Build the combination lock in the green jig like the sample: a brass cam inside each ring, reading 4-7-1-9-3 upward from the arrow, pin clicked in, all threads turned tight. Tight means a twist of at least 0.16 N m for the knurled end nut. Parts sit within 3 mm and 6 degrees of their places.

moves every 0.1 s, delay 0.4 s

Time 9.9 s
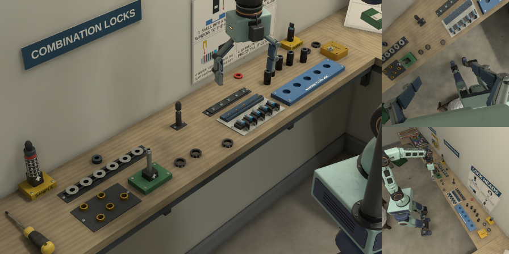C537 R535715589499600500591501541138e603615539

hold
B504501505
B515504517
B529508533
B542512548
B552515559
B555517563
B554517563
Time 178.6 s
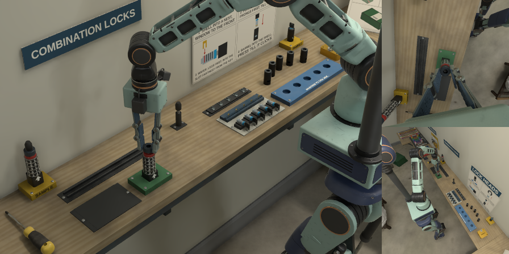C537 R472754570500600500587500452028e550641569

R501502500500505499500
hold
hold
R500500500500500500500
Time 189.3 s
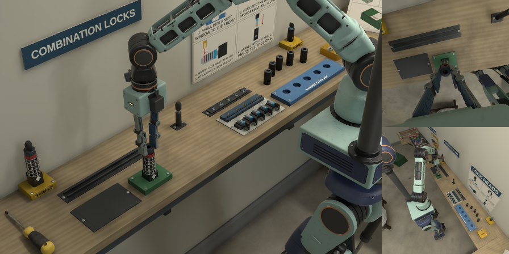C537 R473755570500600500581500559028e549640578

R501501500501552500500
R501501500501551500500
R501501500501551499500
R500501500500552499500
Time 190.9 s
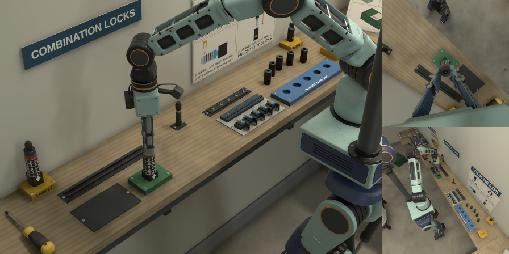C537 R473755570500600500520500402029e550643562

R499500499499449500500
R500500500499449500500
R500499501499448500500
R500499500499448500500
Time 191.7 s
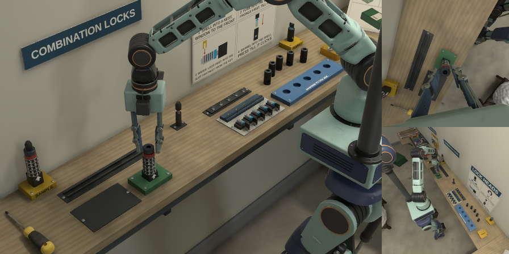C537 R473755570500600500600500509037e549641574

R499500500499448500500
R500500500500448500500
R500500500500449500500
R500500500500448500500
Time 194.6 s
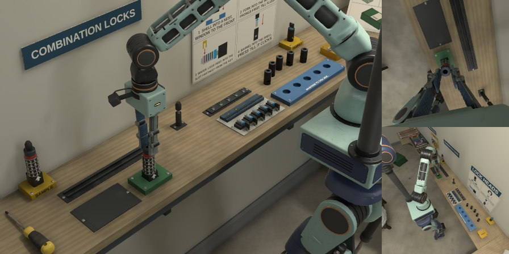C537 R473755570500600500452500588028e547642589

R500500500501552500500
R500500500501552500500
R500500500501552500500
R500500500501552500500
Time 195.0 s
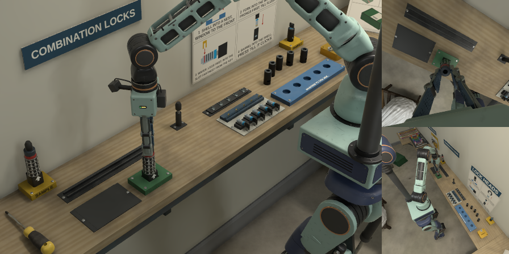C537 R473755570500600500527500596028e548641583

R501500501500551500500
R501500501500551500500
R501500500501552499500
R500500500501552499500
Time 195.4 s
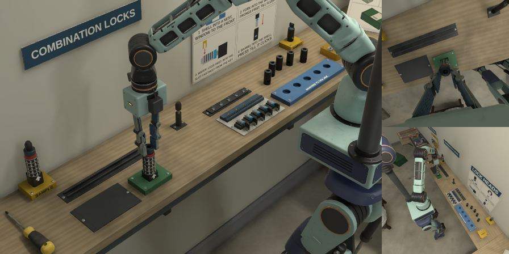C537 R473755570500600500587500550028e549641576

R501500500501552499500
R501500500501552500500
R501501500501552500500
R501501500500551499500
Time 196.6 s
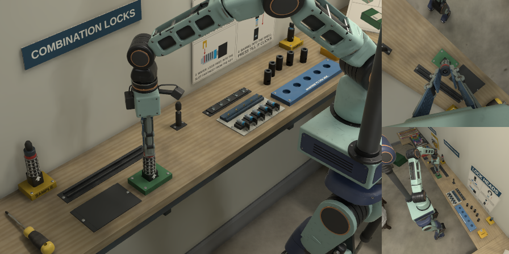C537 R473755570499600500517500401028e550643562

R499499500499448501500
R500499500499448501500
R500499500500449500500
R500499500500448500500
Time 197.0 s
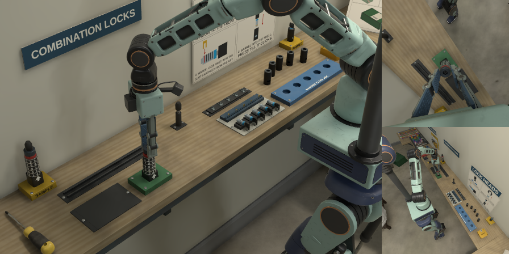C537 R473756570500600500555500416037e550642566

R499500500500448500500
R500500500499448500500
R500500500499449500500
R500500500500449500500
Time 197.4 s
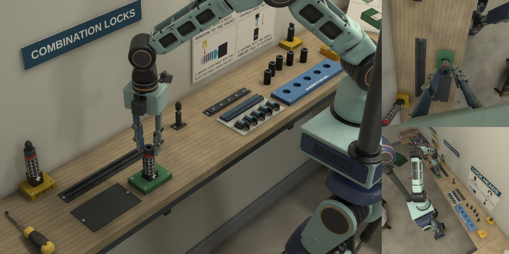C537 R473755570500600500598500479037e549641572

R500500500500449500500
R500500500499448500500
R500500500499449499500
R500500500500449500500
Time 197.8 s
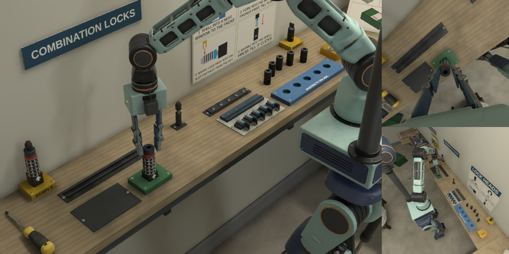C537 R473755570500600500584500554037e549640579

R499500500500448500500
R500500500500449500500
R500500500500450500500
R500500500500449500500
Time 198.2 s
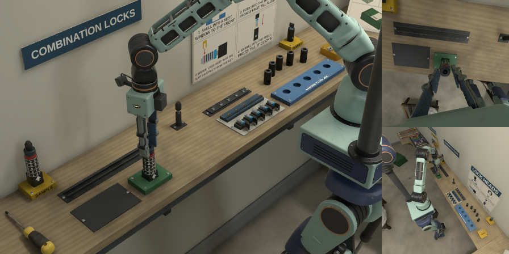C537 R473755570500600500523500597037e548641585

R500500500500449499500
R500500500500448499500
R499500500499449500500
R500500500499449500500
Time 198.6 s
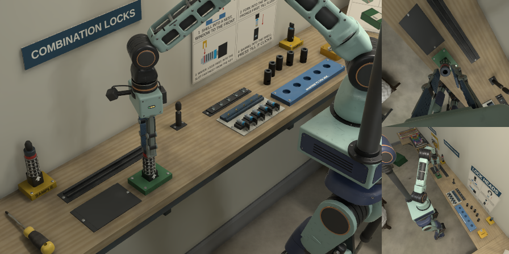C537 R473755570500600500448500586037e547642591

R500500500500451500500
R500500500500471500500
R500500500500490500500
hold
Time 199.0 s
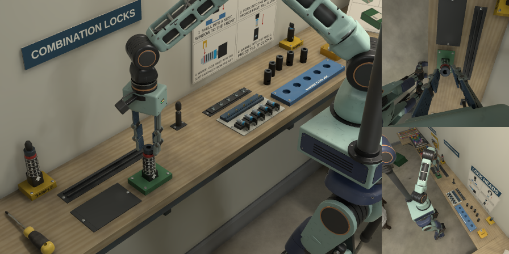C537 R473755570500600500403500524037e546644597

hold
R500500500500523500484
R500500500500545500500
R500500499500553500500
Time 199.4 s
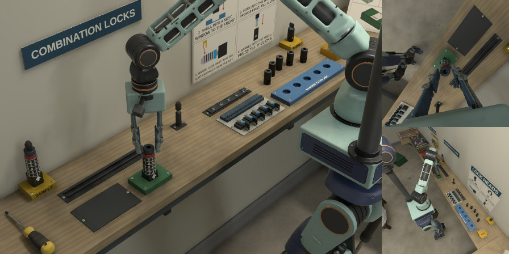C537 R473755570500600500401500488037e546645599

R500500500500552500500
R500500500500553500500
R500501500500553500500
R500501500501554500500
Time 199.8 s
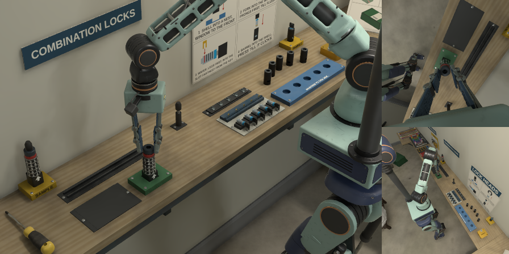C537 R473755570500600500405500530028e547643595

R500501500501554500500
R500501500501553500500
R500501500500553500500
R500501500500553500500
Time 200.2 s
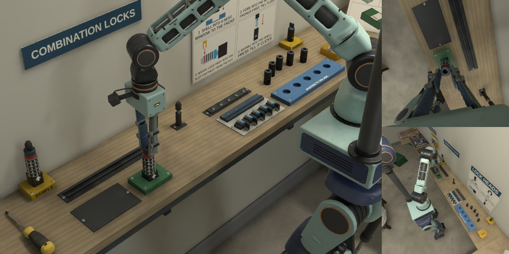C537 R473755570500600500455500589028e547642589

R500501500501552500500
R500501500501552500500
R500501501501553500500
R500501501501554500500
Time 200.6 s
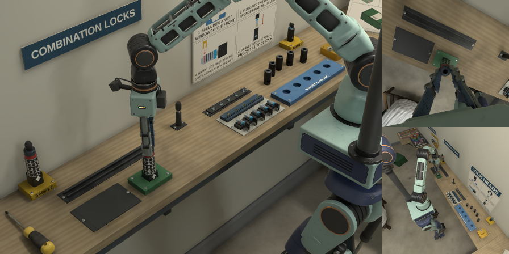C537 R473755570500600499533500594028e548641582

R500501500501553500500
R500501500501554500500
R501501501500552500500
R501501501500546499500
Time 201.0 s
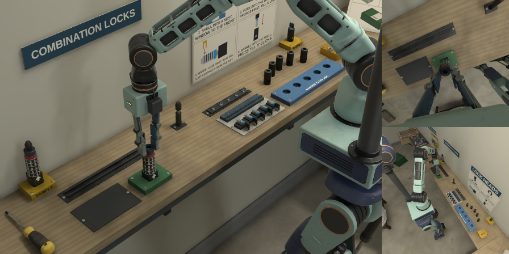C537 R473755570500600500590500544028e549641576

R501501500501539499500
R500501500501531499500
R500501500500525500500
R501501500500517500500
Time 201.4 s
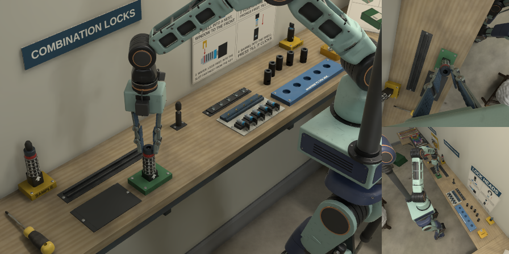C537 R473755570499600499595500467028e549641570

R501500500500511500500
R500500499500507500500
hold
hold
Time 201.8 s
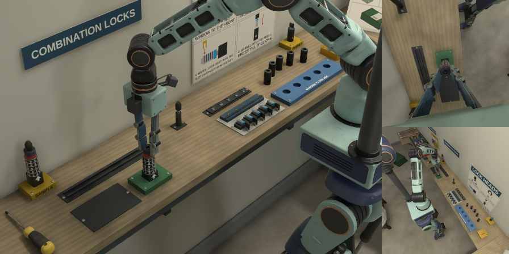C537 R473755570500600500573500431028e550642567

hold
hold
R500500499500500500512
hold
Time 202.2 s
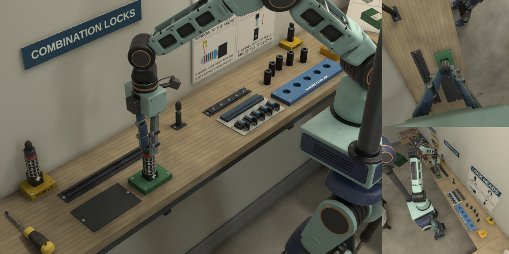C537 R473755570500600500567500426028e550642567

hold
hold
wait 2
R502493506
R504486513500500500493
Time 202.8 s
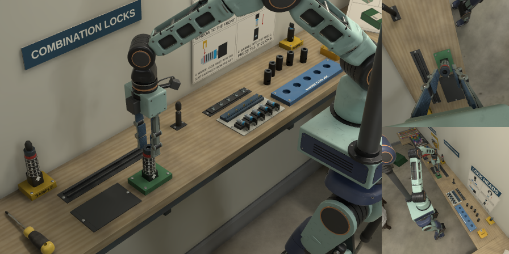C537 R473755570500600500568500426040e550642566

R508488527
R512496539
R513499546
R513500546
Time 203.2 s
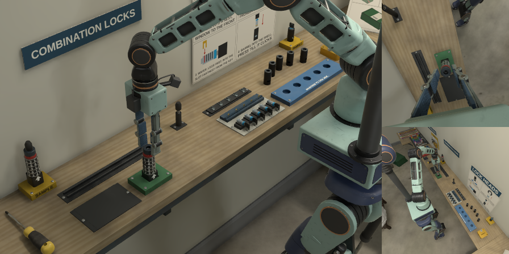C537 R474752573500600500567500426039e551640568

R513500545500499500500
R514500544
R514500546
R513500546
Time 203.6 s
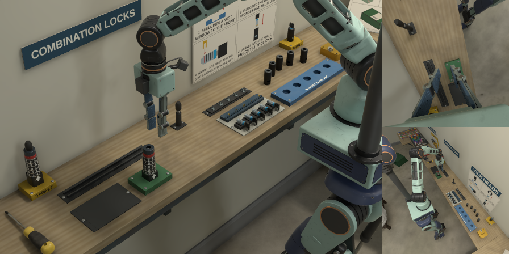C537 R479751591500600500567500426033e554636576

R513501546
R513501543500499500500
R512502540
R511504535
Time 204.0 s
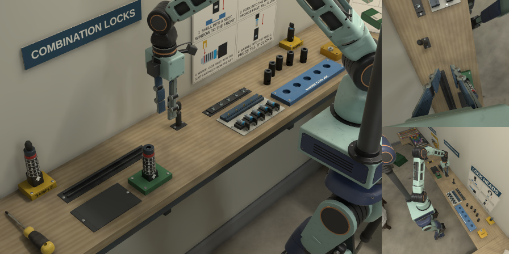C537 R486751611500600500568500427033e555634584

R508505525
R505505515500499500500
R502504507
hold
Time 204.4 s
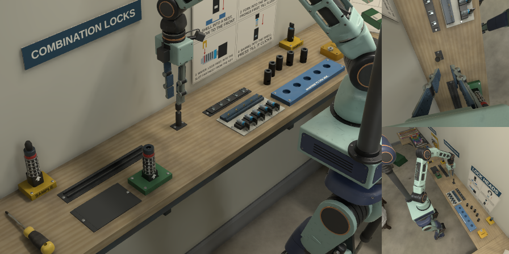C537 R491752628499600499569500427033e556634592

R499501500
hold
hold
hold
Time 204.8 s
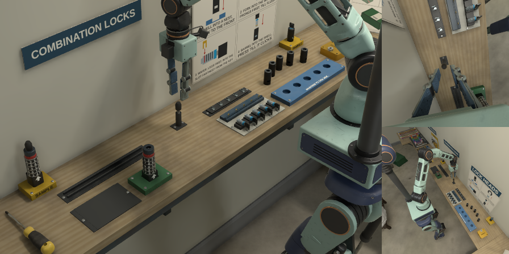C537 R493754633499600499569500428033e555635595

R499514501
R498526502
R498526502
R499517501
R501510501
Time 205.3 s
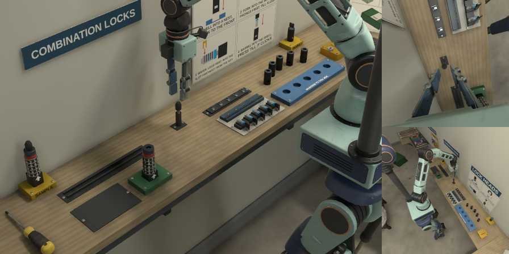C537 R492754633499600499569500428033e554636595

R500505500
hold
hold
R500500500500500500476
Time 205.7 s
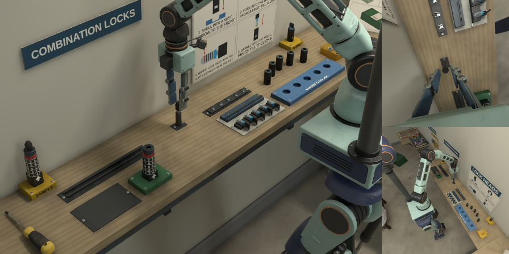C537 R492764633500600499569500428033e550640596

hold
hold
hold
hold
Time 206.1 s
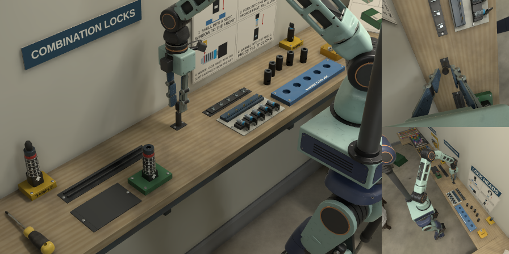C537 R492765633500600499569500428033e550640596

hold
hold
hold
R500493500
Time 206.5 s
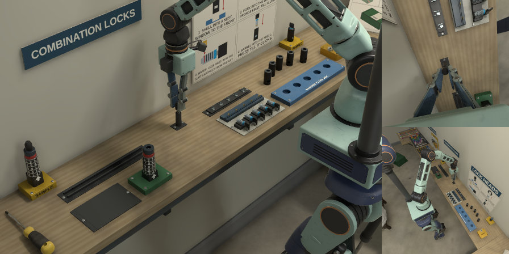C537 R492765633500600499569500428018e550640596

R500485500
R500475500
R501469501
R500464501
R499461498
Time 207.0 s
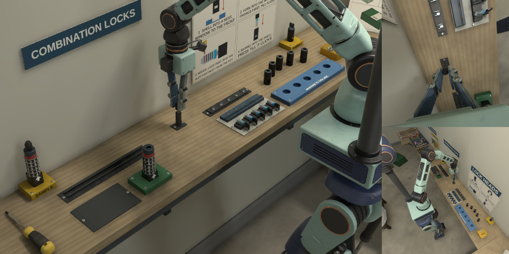C537 R492763633500600499569500428018e551638596

R497461490
R495462482
R492469471501500499500
R489479461
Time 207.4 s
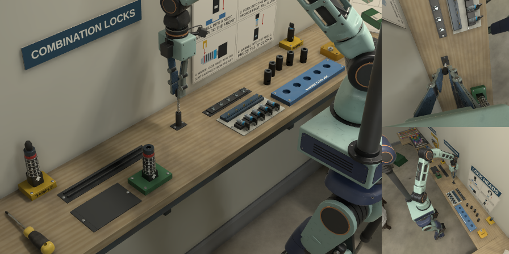C537 R492749633499600499569500428018e558633594

R487488455
R487493455
R487497454
R487499454e496503481
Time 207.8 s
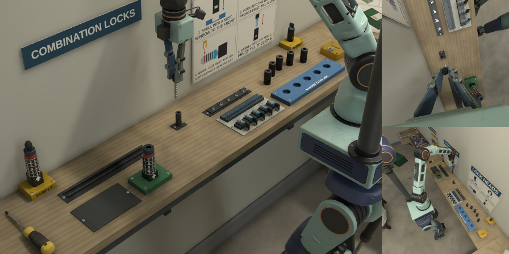C537 R489734624500600500569500428018e562629588

R486500454e495505480
R486500454
R487501455
R487501454
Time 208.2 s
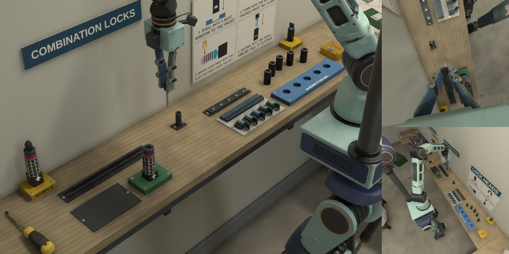C537 R483731604500600500569500428018e562629580

R489502460
R491503467
R494505478
R496505488
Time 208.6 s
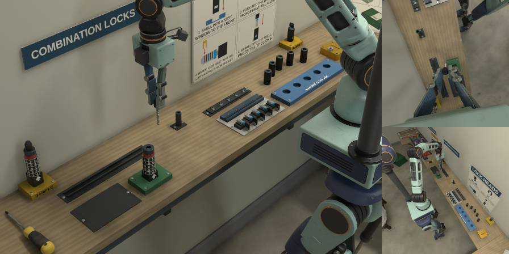C537 R477732584500600500569500428018e559632573

R498503495
R500502498
hold
hold
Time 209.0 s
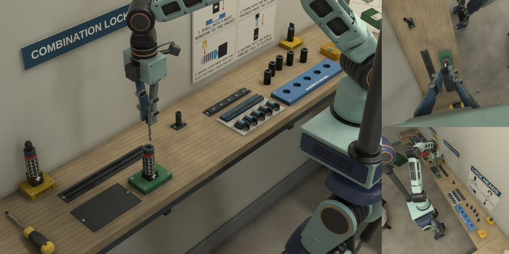C537 R473733571500600500569500428018e556635569

hold
hold
hold
R499501500
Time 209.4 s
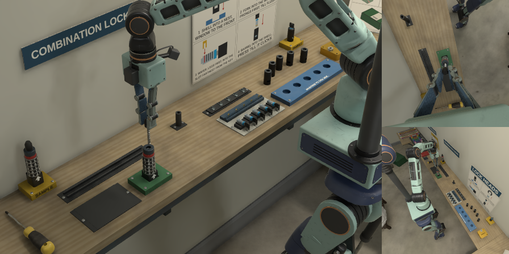C537 R473734570500600500569500428018e556635568

R498503500
R498504499
R498504499
R499505500
R500508500
R500509500
R500509500
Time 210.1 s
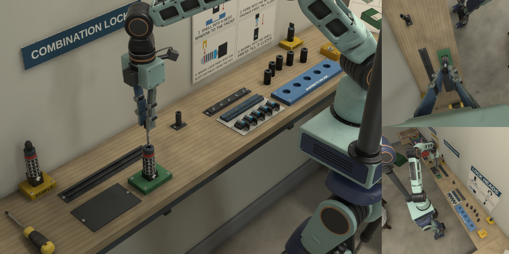C537 R472735570500600500569500428018e555636568

R500512500
R500515500
R500517500
R500518500
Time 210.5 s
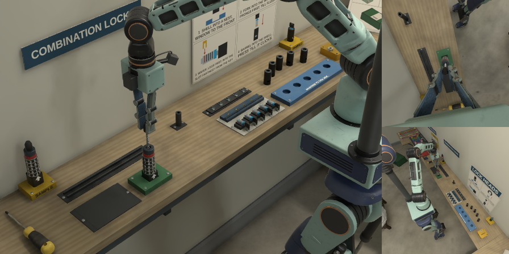C537 R472739570500600500569500428018e554637568

R500520500
R501522500
R500522500
R501517500
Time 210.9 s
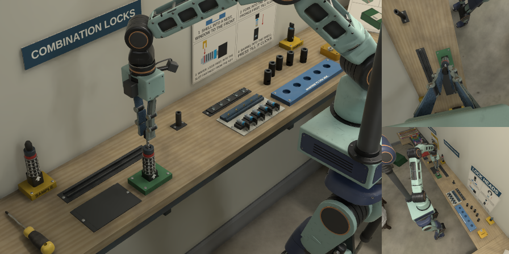C537 R472745570500600500569500428018e552639568

R501513500
R500511500
hold
hold
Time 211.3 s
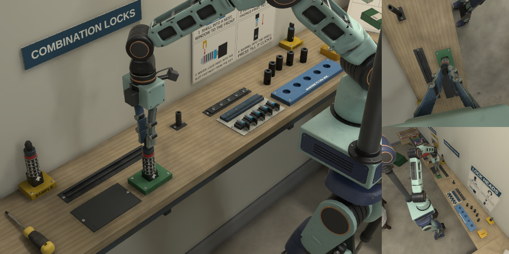C537 R472750570500600500569500428018e551641567

R501505500500500500514
R501500500500500500527
R500492500
R500480500
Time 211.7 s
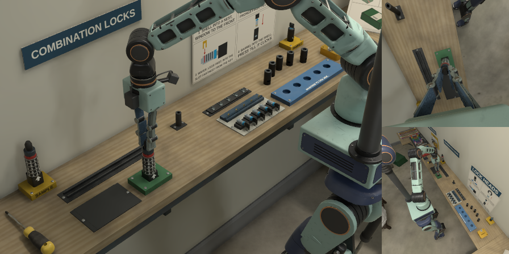C537 R472752570500600500569500428018e550641567

R501472500
R500467499
R500466499
R502466498
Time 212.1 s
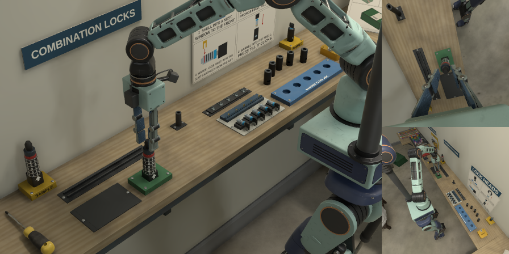C537 R472748570500600500569500428045e552639567

R506468495
R509471491
R513477487
R515486485
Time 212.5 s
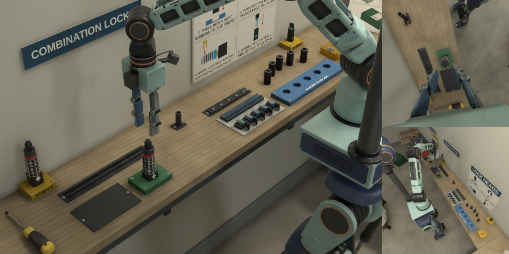C537 R473733569499600500569500428045e557635568

R512494488
R508498491
R504500496500500499500
hold
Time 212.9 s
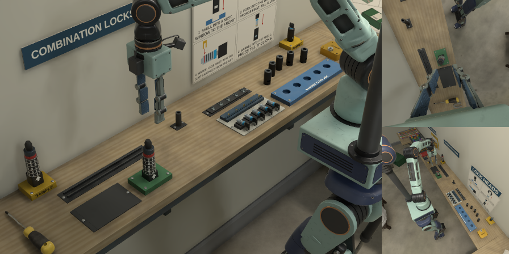C537 R478723564499600500569500428045e563630568

hold
hold
hold
hold
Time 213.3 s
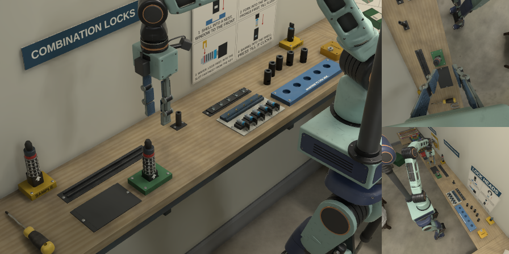C537 R480723562500600500569500428045e565629567

hold
hold
hold
hold
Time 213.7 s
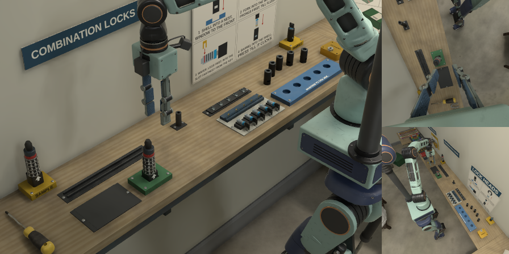C537 R480723562500600500569500428045e565629567

hold
hold
hold
hold
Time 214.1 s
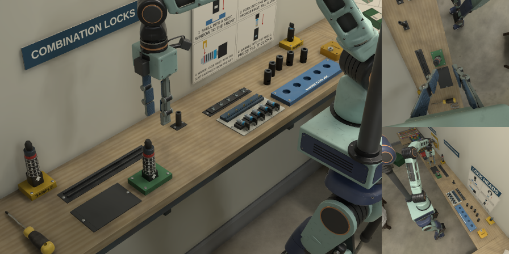C537 R480723562500600500569500428045e565629567

done
